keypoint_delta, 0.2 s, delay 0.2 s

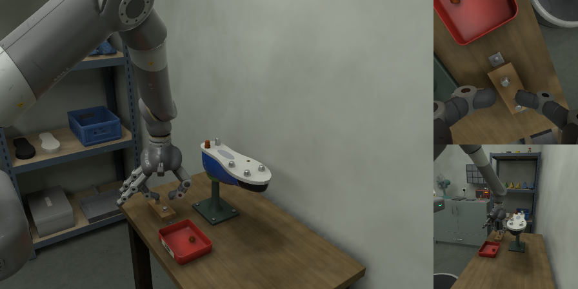R -152 577 891, 0 100 0, -100 0 -7, 24, tips 0 -24 158, 30 123 159, 0 22 160, -30 124 157. Camera 644, 0 41 91, 100 0 0

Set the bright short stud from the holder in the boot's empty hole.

R499532500495500500504499501t500500500i500502498m500500500r500499501
